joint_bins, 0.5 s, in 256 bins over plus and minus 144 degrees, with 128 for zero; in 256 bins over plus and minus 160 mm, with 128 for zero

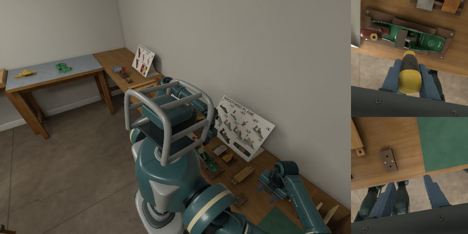R joints 87 67 -80 123 -86 96 -124, 370 -266 1068, -1 1 -100, 1 -100 -1, 50. L joints 111 40 -109 120 -78 79 77, 372 137 1059, -1 2 -100, 2 -100 -2, 29. Torso joints 469. Base. Camera -167 -328 1826, 43 63 -65, 83 -56 0

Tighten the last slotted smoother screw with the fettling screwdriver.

128 128 128 128 128 128 128 115 128 129 128 128 127 128 126 3 128 128 128 128
